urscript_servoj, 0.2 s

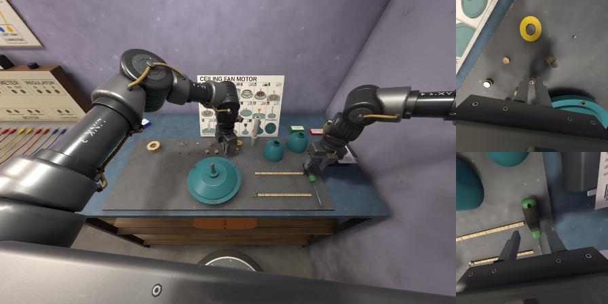R joints 108 38 -125 105 -64 8 -29, 512 -306 79, 0 0 -100, 7 -100 0, 50. L joints 100 -2 -126 69 -58 21 -71, 599 63 42, 0 0 -100, -81 -58 0, 14. Torso joints 696. Base. Head 6 50. Camera 127 8 587, 64 6 -77, 10 -100 0
servoj([1.8833, 0.6633, -2.1736, 1.8406, -1.1132, 0.1327, -0.5103]) # right
rq_move(139) # right
servoj([1.7370, -0.0271, -2.2032, 1.2075, -1.0125, 0.3697, -1.2319]) # left
rq_move(223) # left
set_torso([0.696])
set_base([0.000, 0.000, 0.0000])
set_head([0.0992, 0.8716])

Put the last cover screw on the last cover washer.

rq_move(255) # left
set_base([0.000, 0.000, 0.0001])
